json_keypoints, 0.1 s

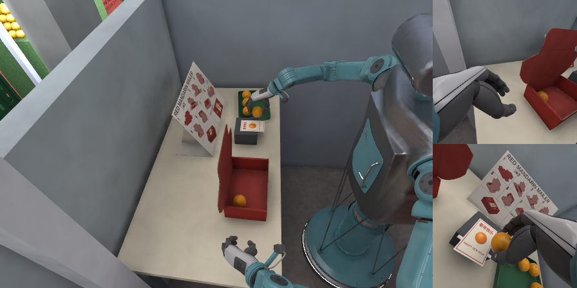R 528 -313 137, 11 -1 -99, 99 -7 11, 43, tips 15 15 124, 21 73 125, 4 74 126. L 543 326 164, -6 -71 -71, -100 9 0, 31, tips 15 -24 124, 21 -70 125, 5 -70 125. Base. Camera 497 624 952, 17 -65 -74, -98 -15 -10
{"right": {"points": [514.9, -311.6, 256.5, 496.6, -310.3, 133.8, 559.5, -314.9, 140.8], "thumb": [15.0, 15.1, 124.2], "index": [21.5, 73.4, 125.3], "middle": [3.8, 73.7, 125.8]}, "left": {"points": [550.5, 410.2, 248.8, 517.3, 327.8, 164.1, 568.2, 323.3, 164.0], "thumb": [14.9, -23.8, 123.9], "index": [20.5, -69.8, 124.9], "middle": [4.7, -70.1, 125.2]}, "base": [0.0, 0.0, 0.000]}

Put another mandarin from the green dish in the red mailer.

{"right": {"points": [516.2, -247.4, 258.3, 507.3, -248.1, 136.2, 555.6, -244.5, 142.4], "thumb": [15.5, 30.2, 122.2], "index": [21.0, 63.9, 123.4], "middle": [4.0, 68.0, 124.5]}, "left": {"points": [550.4, 410.3, 248.9, 517.4, 327.8, 164.3, 568.0, 323.3, 164.3], "thumb": [15.1, -23.6, 123.8]}, "base": [0.0, 0.2, 0.000]}
